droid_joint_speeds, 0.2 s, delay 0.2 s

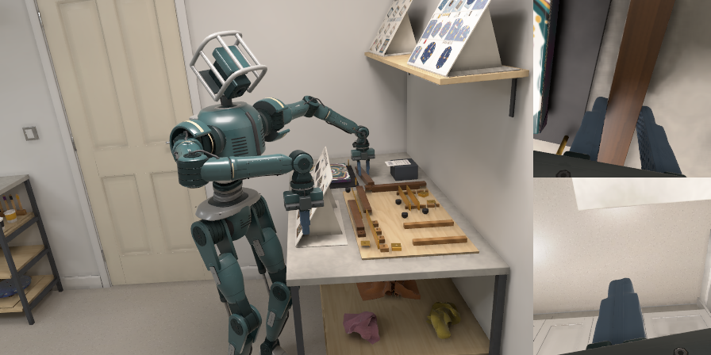R joints 93 41 -96 95 -92 87 -81, 500 -201 202, 5 -7 -100, 71 71 -1, 0. L joints 89 99 -127 63 -66 57 -95, 206 710 42, 5 -5 -100, 77 64 1, 29. Torso joints 465. Base. Camera 1183 -1100 770, -63 70 -33, 76 64 -11

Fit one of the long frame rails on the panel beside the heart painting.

[0.00, -0.01, 0.00, -0.01, 0.00, 0.00, 0.00, 0.99, -0.05, 0.15, 0.53, 0.21, -0.30, 0.40, 0.25, 0.82, 0.000, 0.000, 0.000, 0.00]
